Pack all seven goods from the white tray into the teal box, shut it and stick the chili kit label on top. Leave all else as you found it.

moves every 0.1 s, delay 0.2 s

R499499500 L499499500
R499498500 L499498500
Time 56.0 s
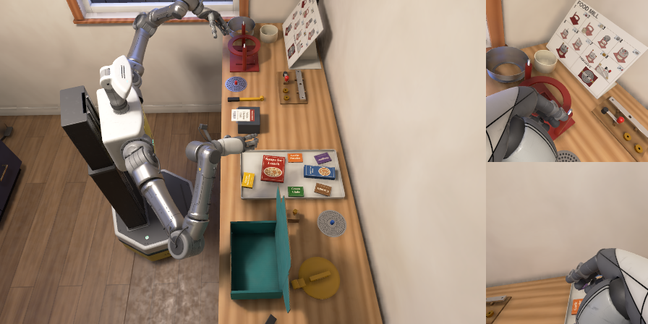C556 R497772463522562576598486483104t509490633i525612635m507613635r489613631e448792357 L473757615548566442456461419104t509510633i525388635m507387635r489387631e369768647

R499494499e500495500 L499494500e502496500
R499489499e500490500 L499489499e501490500
R498484499e500485500 L498484499e501485500
R498480500e501481501 L498480500e502482500
R499476500e501477501 L499475500e503479500
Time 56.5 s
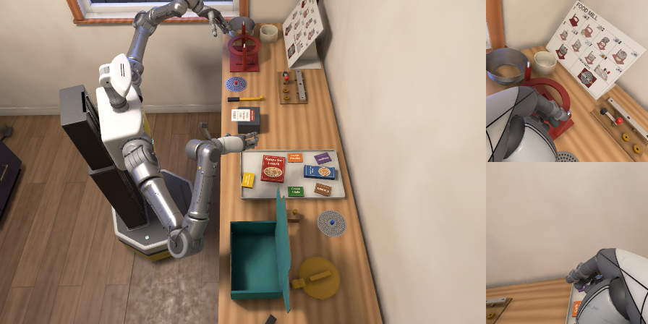C556 R497768463522562576598486483104t509490633i525612635m507613635r489613631e448789357 L473754615548566442456461419104t509510633i525388635m507387635r489387631e370766646

R499472500e502474501 L499472500e504476500
R499473499e501474500 L499473500e503476500
R499475499e501476500 L499475499e502477500
R499477500e501478500 L498477499e502479500
R499478500e501479501 L498477499e502479500
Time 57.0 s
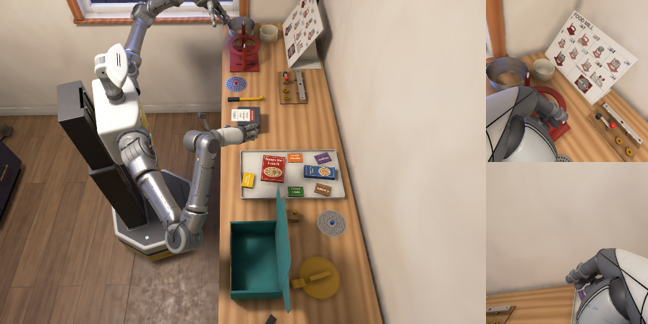C556 R497755463522562575598486483104t509490633i525612635m507613635r489613631e448777358 L473741615548566442456461419104t509510633i525388635m507387635r489387631e370754646

R499477500e500479500 L499477500e501479500
R499477499e500478500 L499478500e501478500
R499477499e500478500 L499477500e501478500
R498476500e501477501 L499475499e502478500
R498476500e501477501 L499475499e502478500
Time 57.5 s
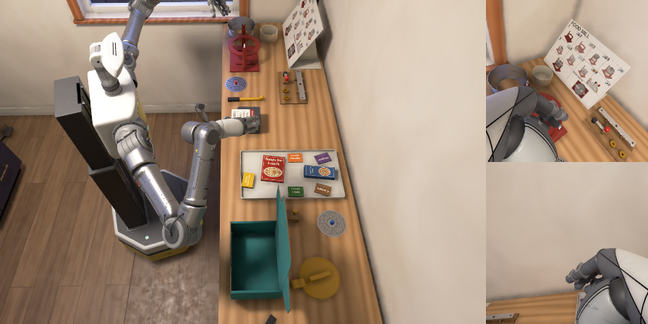C556 R497743463522562575598486483104t509490633i525612635m507613635r489613631e448765358 L473729615548566442456461419104t509510633i525388635m507387635r489387631e370742646

R499477499e500477500 L498477500e501478500
R499478499e500479500 L498478500e501479500
R499477500e501478501 L499477500e502479500
R499477500e501478501 L499477499e502479500
R499476499e501477500 L499476499e502478500
